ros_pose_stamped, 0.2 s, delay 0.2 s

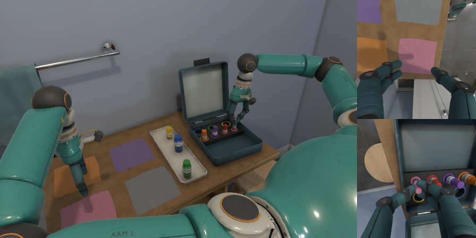R 501 -192 70, 1 12 -99, 19 97 12, 0, tips 0 -10 145, 12 8 146, -12 7 147. L 472 419 140, 0 1 -100, -99 11 0, 59, tips 0 39 145, 12 -38 147, -12 -38 146. Camera -40 427 593, 71 -45 -54, -56 -83 -5
right_pose: {position: {x: 0.5013, y: -0.1925, z: 0.0697}, orientation: {x: -0.094, y: -0.994, z: -0.062, w: 0.000}}
right_gripper: {position: 0.0002}
right_thumb: {thumb_x: 0.0000, thumb_y: -0.0097, thumb_z: 0.1450}
right_index: {index_x: 0.0115, index_y: 0.0083, index_z: 0.1462}
right_middle: {middle_x: -0.0115, middle_y: 0.0068, middle_z: 0.1467}
left_pose: {position: {x: 0.4719, y: 0.4187, z: 0.1402}, orientation: {x: -0.669, y: 0.744, z: 0.005, w: 0.002}}
left_gripper: {position: 0.0594}
left_thumb: {thumb_x: 0.0000, thumb_y: 0.0388, thumb_z: 0.1452}
left_index: {index_x: 0.0115, index_y: -0.0376, index_z: 0.1466}
left_middle: {middle_x: -0.0115, middle_y: -0.0376, middle_z: 0.1463}

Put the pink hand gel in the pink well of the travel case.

right_pose: {position: {x: 0.5013, y: -0.1925, z: 0.0613}, orientation: {x: -0.095, y: -0.994, z: -0.062, w: 0.001}}
right_gripper: {position: 0.0000}
right_thumb: {thumb_x: 0.0000, thumb_y: -0.0036, thumb_z: 0.1426}
right_index: {index_x: 0.0115, index_y: 0.0043, index_z: 0.1452}
right_middle: {middle_x: -0.0115, middle_y: 0.0026, middle_z: 0.1452}
left_pose: {position: {x: 0.4719, y: 0.4185, z: 0.1402}, orientation: {x: -0.669, y: 0.744, z: 0.005, w: 0.002}}
left_gripper: {position: 0.0598}
left_thumb: {thumb_x: 0.0000, thumb_y: 0.0391, thumb_z: 0.1452}
left_index: {index_x: 0.0115, index_y: -0.0377, index_z: 0.1467}
left_middle: {middle_x: -0.0115, middle_y: -0.0380, middle_z: 0.1463}
